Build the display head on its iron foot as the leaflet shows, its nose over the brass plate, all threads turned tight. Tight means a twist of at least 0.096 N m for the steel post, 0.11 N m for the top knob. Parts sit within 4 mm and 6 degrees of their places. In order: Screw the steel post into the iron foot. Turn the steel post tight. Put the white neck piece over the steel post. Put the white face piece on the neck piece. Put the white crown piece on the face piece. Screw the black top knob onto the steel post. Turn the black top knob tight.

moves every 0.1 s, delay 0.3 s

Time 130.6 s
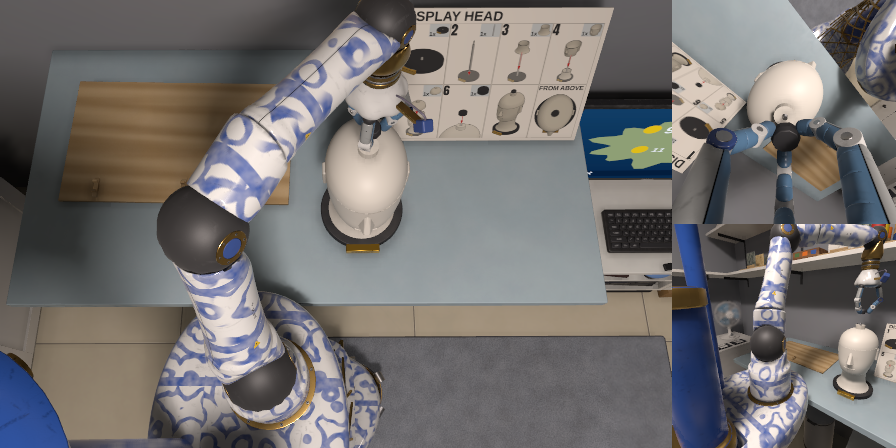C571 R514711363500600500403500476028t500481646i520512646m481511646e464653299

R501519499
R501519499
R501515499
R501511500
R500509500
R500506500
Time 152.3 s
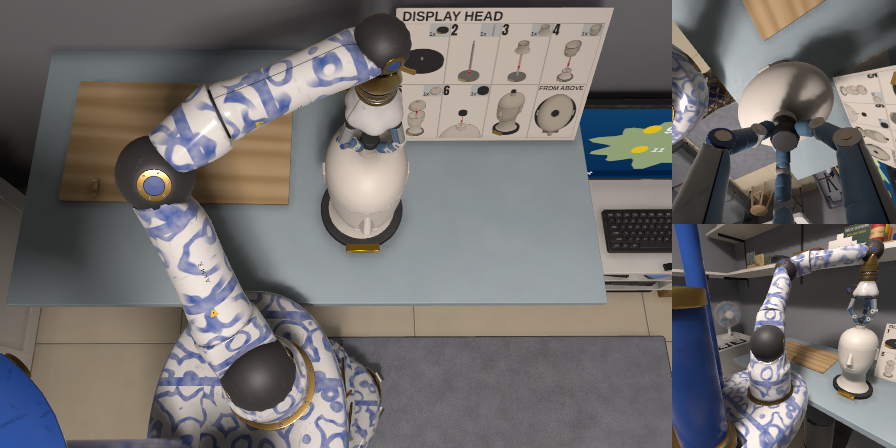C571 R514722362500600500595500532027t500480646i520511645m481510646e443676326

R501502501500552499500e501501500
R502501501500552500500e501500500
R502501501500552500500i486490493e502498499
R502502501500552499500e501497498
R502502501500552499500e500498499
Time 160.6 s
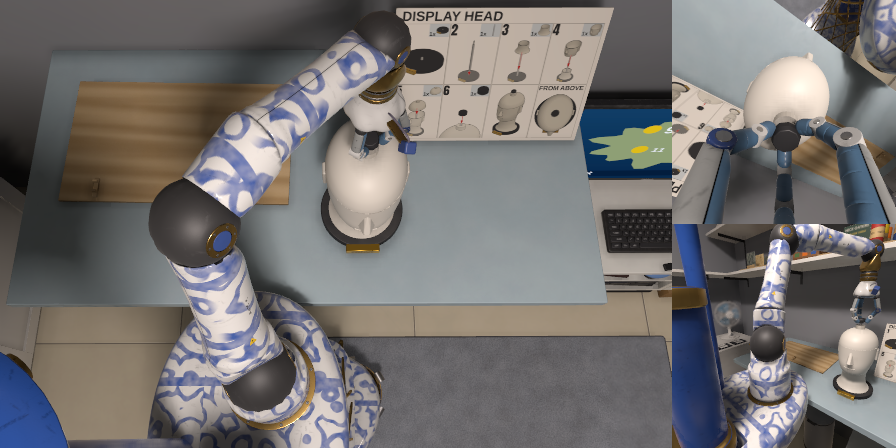C571 R514722363500600500400500500027t500481646i521511646m482511646e461654301

R500501501
hold
hold
R500503500
R500505500501502500500
R500504500501515500500t501513494i482491491m513491493
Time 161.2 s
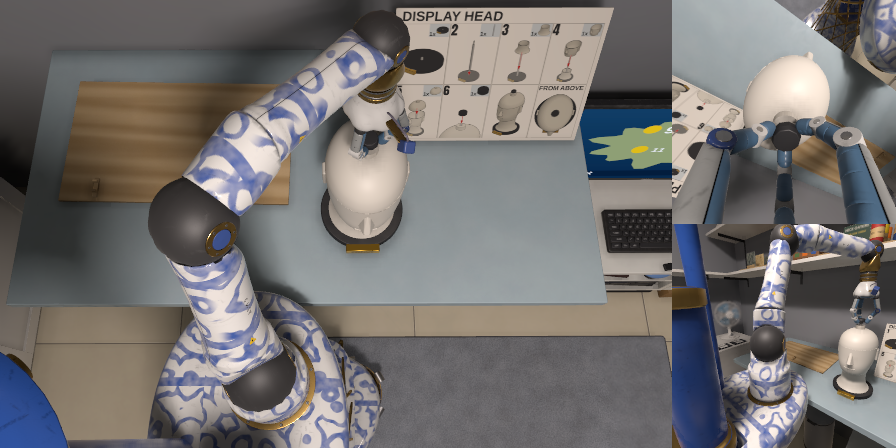C571 R513721363501600500400501500027t500481646i521511646m482511646e461654301

R500502499500531500500
R500502500499544500500
R500502499500552500500
R499502499500555499500
R498502499500556499500
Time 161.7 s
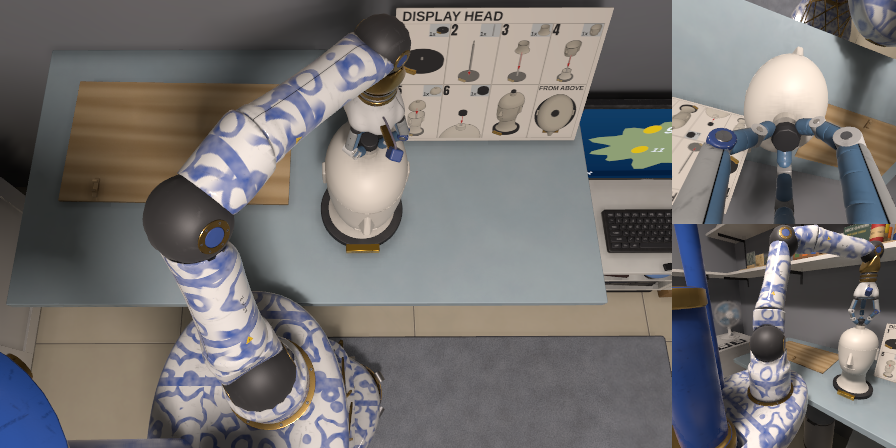C571 R514722363500600500408500539027t500481646i521511646m482511646e458656304

R498502499500556500500
R498501499500555500500
R498501500499555500500
R497501500500555500500
R497501500500555500500
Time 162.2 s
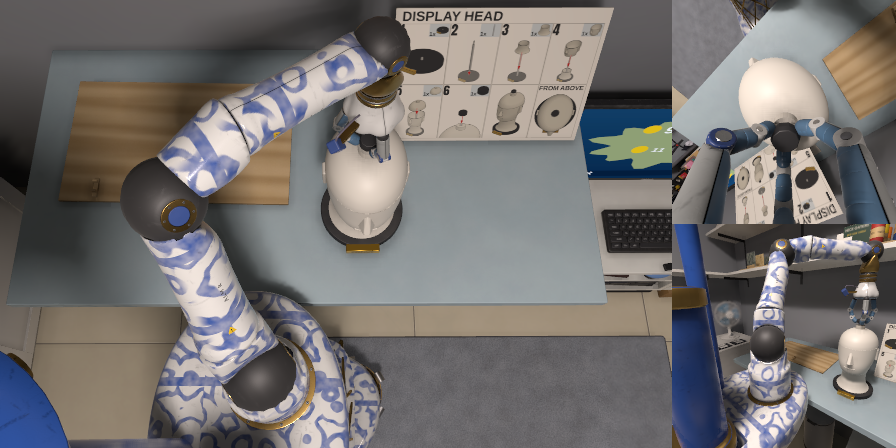C571 R514722362500600500485500599027t500480646i520511645m481510646e449662312

R497501501500555500500
R497501501500555500500e491522521
R497500501500554500500
R497500502500554500500e496515514
R497500502500555500500t501512494i485488491m517492492e499507507
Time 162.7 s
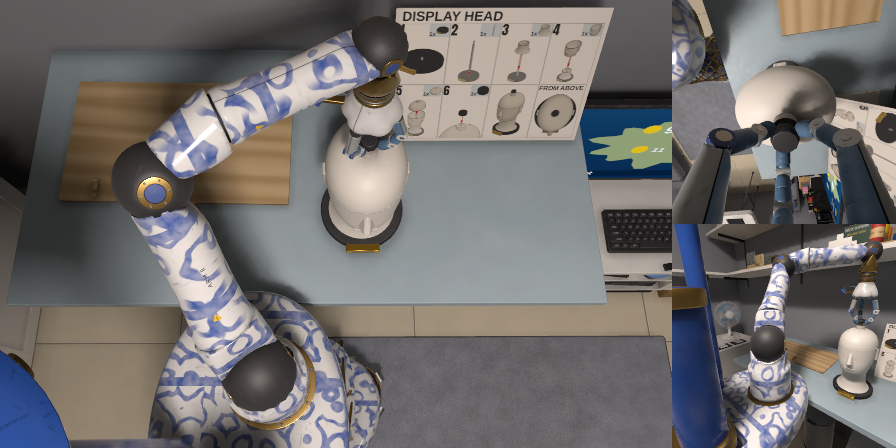C571 R513723362500600500577500564027t500481646i519513645m480510646e442673322

R498501502500555500500e501502503
R498500502501555501500e502499500
R498500503501554500500e502497499
R498500503500554500500e501499500
R498500503500555500500e502500501
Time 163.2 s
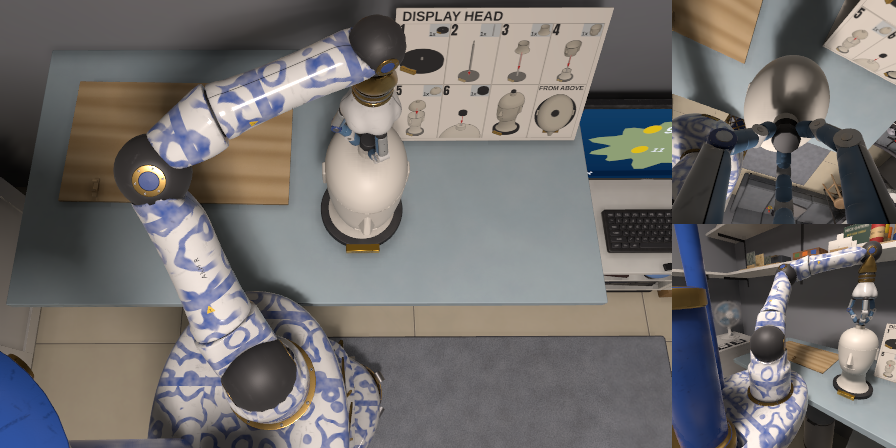C571 R513723362500600499598499479027t500482646i519513645m480512646e441677327

R499500503501554500500e502497498
R500500502501548500500e502496498
R500500502500539500500e503496497
R499497502500523500500
R499495502t501510495
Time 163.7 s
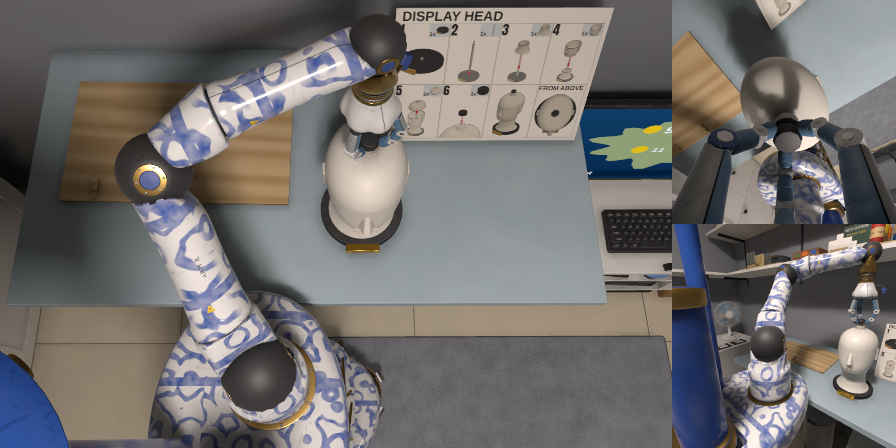C571 R513723363500600500527500404027t500482645i521513646m482513646e441677327

R499495502
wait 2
R500496500t501505498i490494496m507495497
R500497500t500501500i499500500m501500500
R500498500501497500500t500499500i501500500m499500500
R501499499500493500500t500499499i501501499m499501499
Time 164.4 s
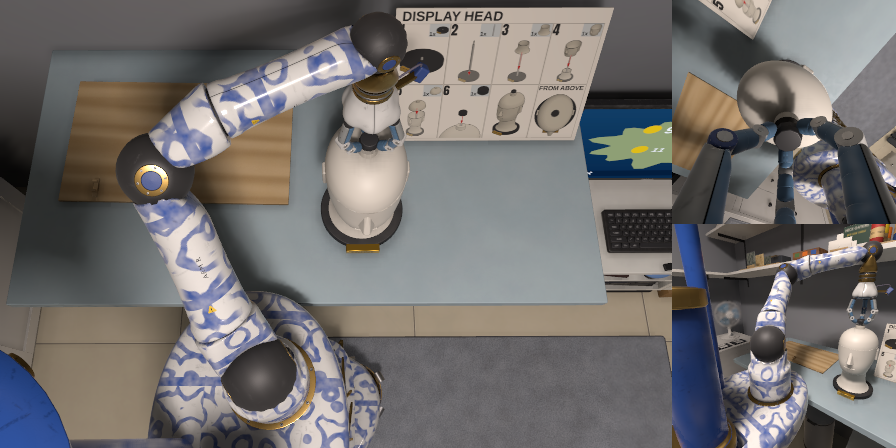C571 R513723363500600500507500400027t500482646i522512646m482513646e442677327

R501500498500482500500t500498499i501500499m498501499
R500500499500470500500t500498499i501501499
R500501499500459500500t500496500i503501500m497502500
R500501500500452500500t500497500i502501500
R501501500500449500500t500495501i500500501m498500501
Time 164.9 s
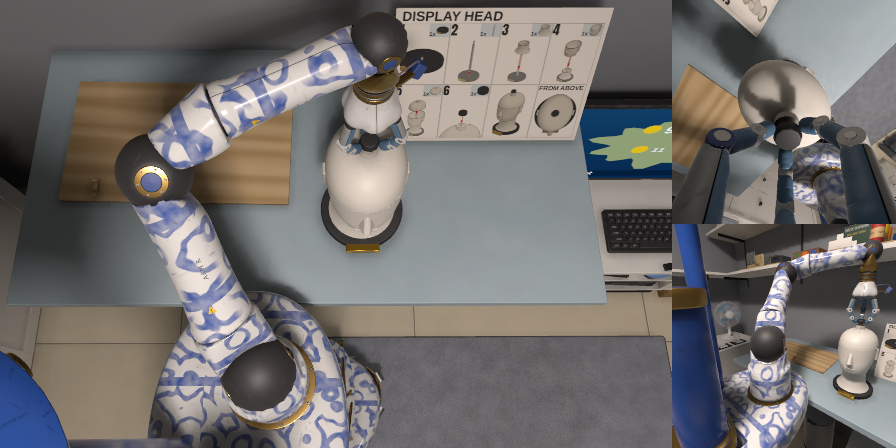C571 R513722363500600500520500402033t500480646i524514646m480514646e442675325

R501501500500449500500t500496501i498499501m499499501
R500501500500449501500m499499501
R500501500500449501500t500498500m499499500
R500502499500449500500t500499500
R500502499500449500500
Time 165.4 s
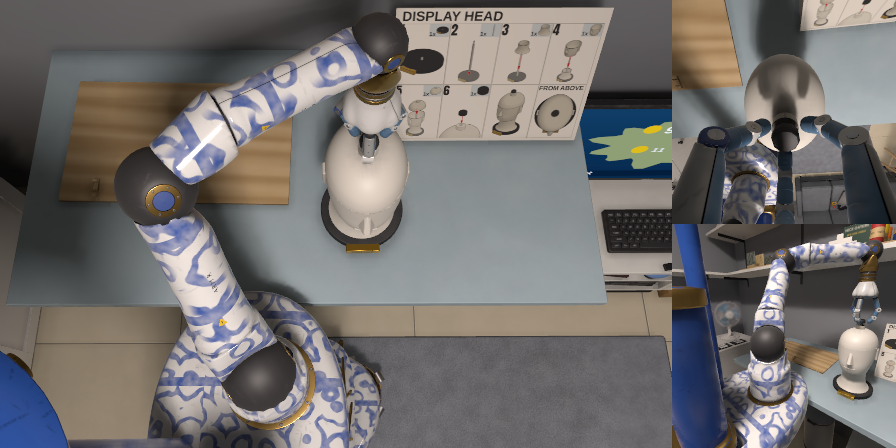C571 R513722363500600500591500459040t500473646i525514647m477515647e449663313

R500501500500449501500
R500501500500449501500
R500501500500449501500
R500501500500449500500
R501501500501449500500
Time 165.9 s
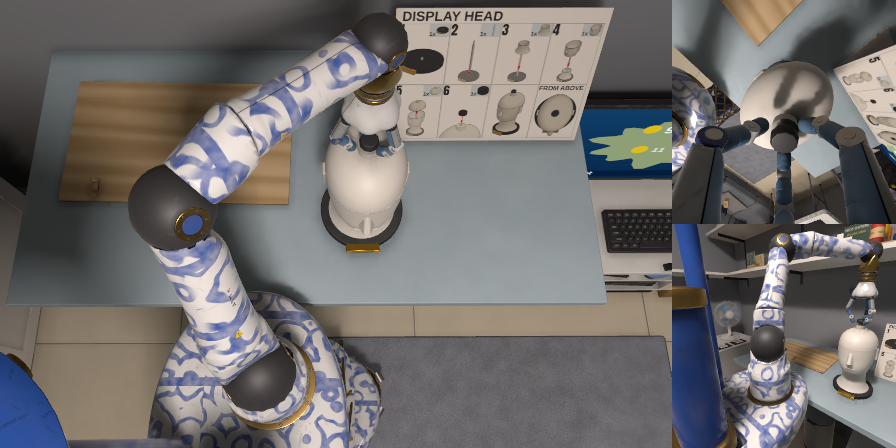C571 R513722363500600500586500551040t500472646i524514647m476514646e457656304

R500501500500449501500
R500501500500449501500e506497496
R500501500500449501500e501499499
R499501500500448501500
R500501500500448501500e501500499
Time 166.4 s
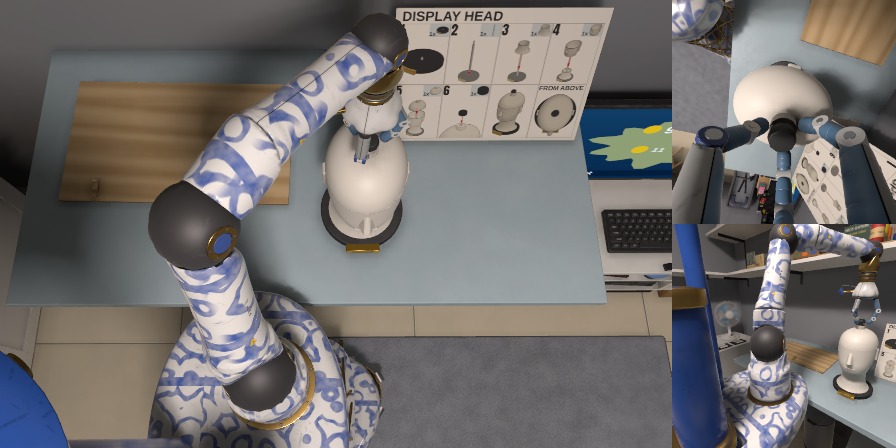C571 R513722363500600500518500598040t500472646i524514647m476514646e462654300

R501501500500449500500e497500501
R500501500500450500500t500502500i497498499m502499500
R499501500500455501500t500504500i495497499m504498500e500500499
R500501499500464501500t500504500i495498500
R500501500500479500500t500504500i496498500m504498500e499500500
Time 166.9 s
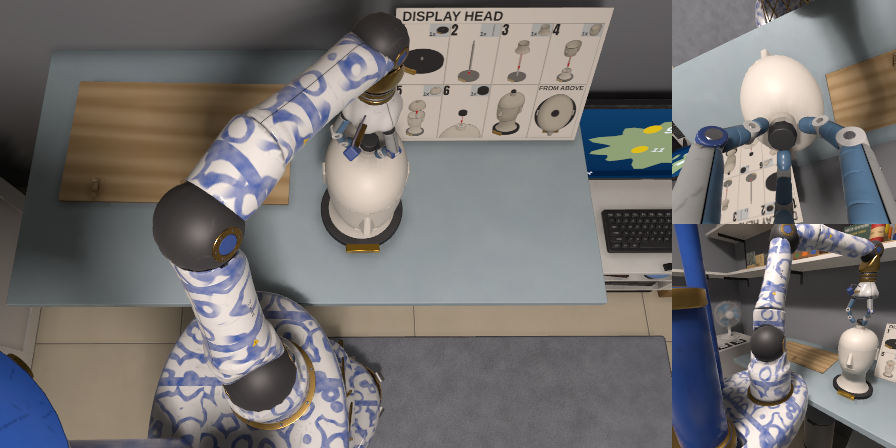C571 R513722363500600500430500572040t500472646i524514647m476514646e462653300

Rt500499500i496498500m504498500
Rt500499500i500499500m504498500
R500501501500503500500m504497500
R500501501500516500500t500503499i497498499m502499499
R500502500500530500500t500507498i491495497m506496497
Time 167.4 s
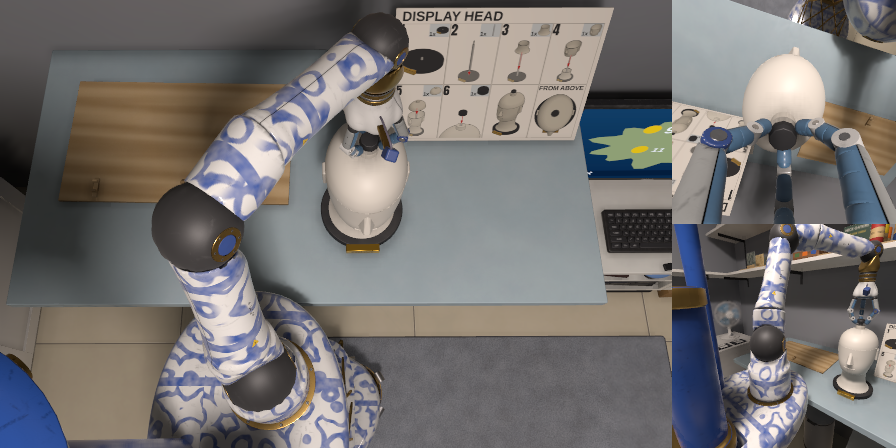C571 R513722363500600500403500526031t500475647i520512647m481511647e462653299

R500501500500542499500t500510497i487494495m510494495
R500501500500549499500t500510496i487494494m511493494
R500501500500552499500t500510496i486493493m512492493
R500500500500553499500t500511496i486492493m512492493
R500500500500553500500i487492493
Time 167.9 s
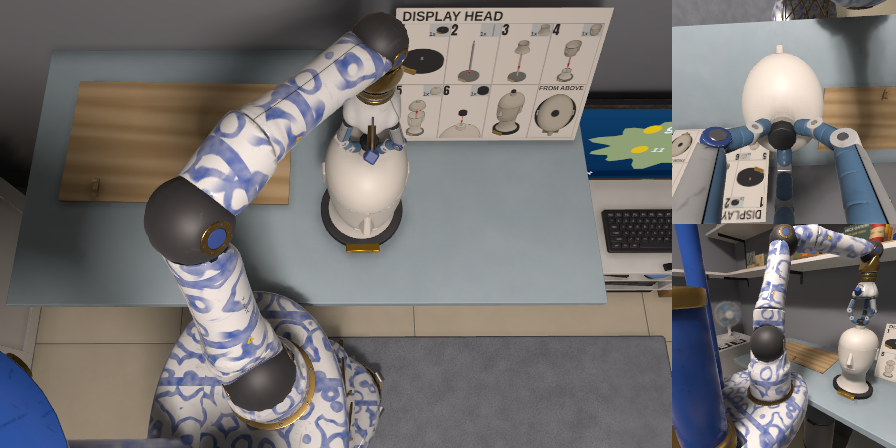C571 R513722363500600500427500569028t500476647i519511647m483510646e457656303

R499500499500553500500
R499500499500553499500e488511513
R499500500500553499500
R499499500500552500500
R499499500500552500500t500510496i489491494
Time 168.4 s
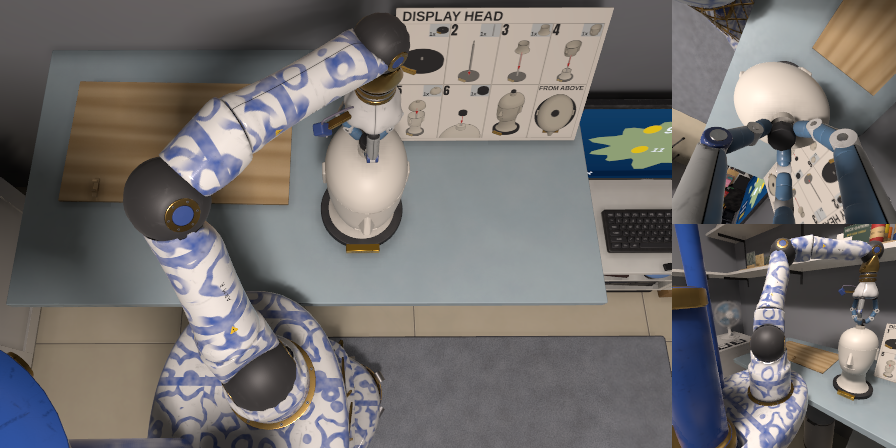C571 R513722363500600500517500599027t500476646i517511646m482510646e449662312

R498499500500553500500
R498499500500553500500
R498499500500552500500
R497499501500552500500
R497499501500553500500e496513511
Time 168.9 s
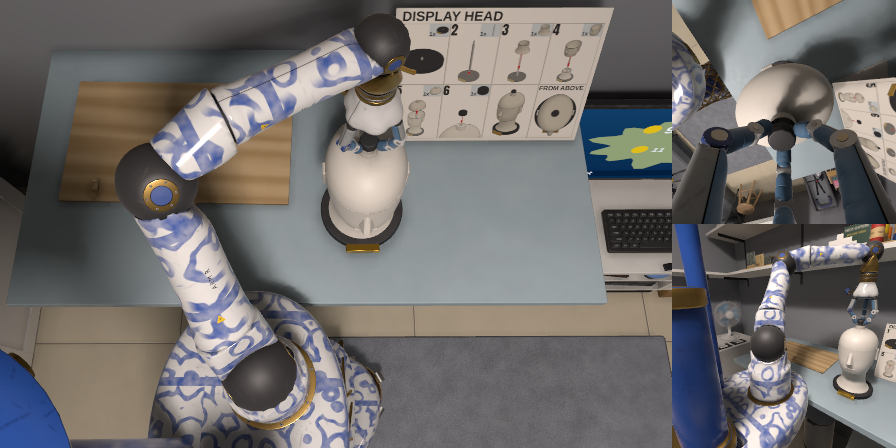C571 R513722363500600500591500541028t500477646i517511646m481511646e444671321

R497499501500553500500e499505505
R498499501500552500500t500508496i489489493e501500501
R498499501500552500500e501500500
R498499501500553500500e501500500
R498499501500553500500e502497498
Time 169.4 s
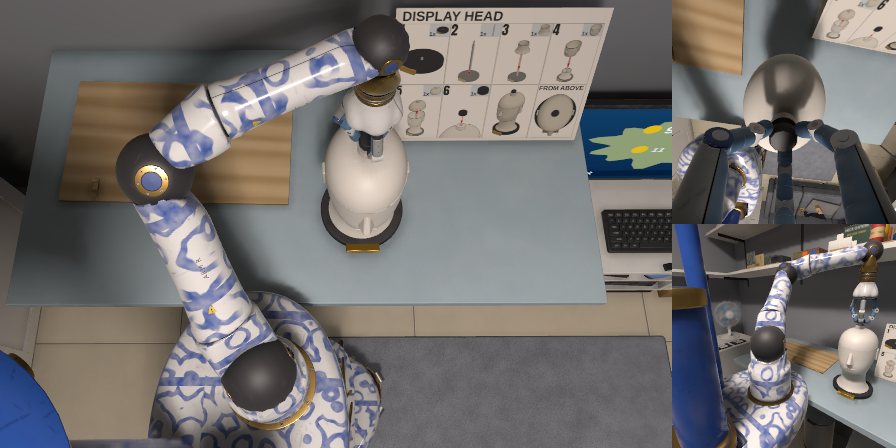C571 R513723363500600500585500448028t500478646i518512646m482512647e442677326

R498499502500552500500m514489492e502496498
R498499502500551500500e502498500
R498499502500546500500e502497498
R499499502500538501500
R499499502501522501500i485490493m511488493
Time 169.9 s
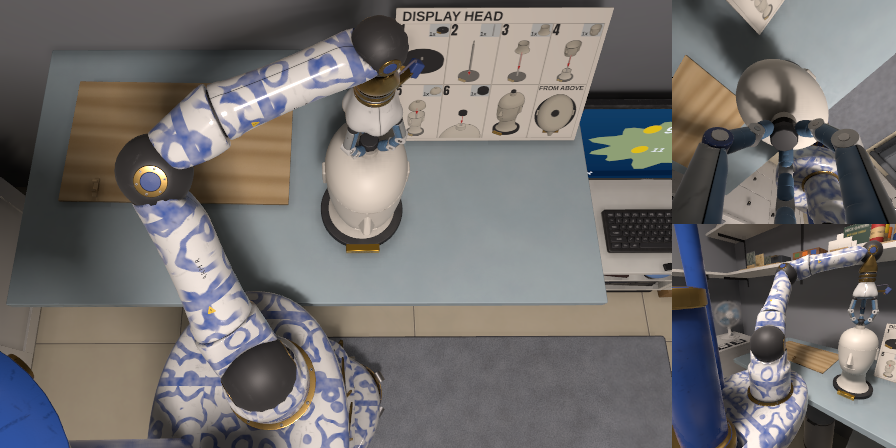C571 R513723362500600500505500400028t500478646i519512647m484513646e441677327

R500499502500508500500
hold
hold
Rt500506498i488493495m508492495
R499499502501498500500t500502499i496497498m503497498
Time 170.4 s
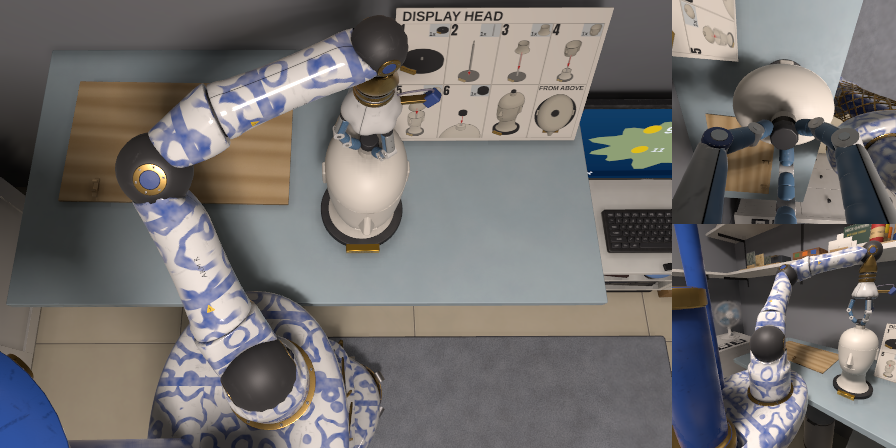C571 R513723362500600500459500409028t500477646i520511647m485512646e441678328

R500499502501497500500t500499500i501500500m499500500
R500499502500493500500t500499500i501500500m499500500
R500500501500482501500t500498500i501500500m498500500
R500501500500469501500t500497500m498500500
R501501500500457500500t500497500i501499499m497501500
